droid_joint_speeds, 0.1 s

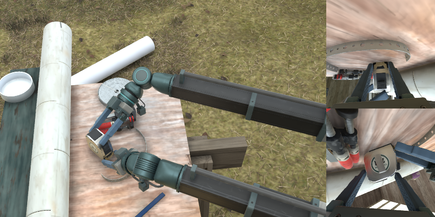R joints -2 194 227 60 -68 -53, 953 60 69, 35 82 -46, -76 53 38, 76. L joints 0 122 159 25 -47 -33, 895 94 20, 68 -31 -66, 40 91 -1, 40. Torso joints 429. Camera 496 651 1070, 23 -59 -77, -93 -36 0

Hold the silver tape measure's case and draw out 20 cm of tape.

[0.00, 0.000, 0.000, 0.00, 0.00, 0.00, 0.09, -0.01, 0.004, 0.003, -0.04, -0.03, 0.06, 1.00, 0.000]
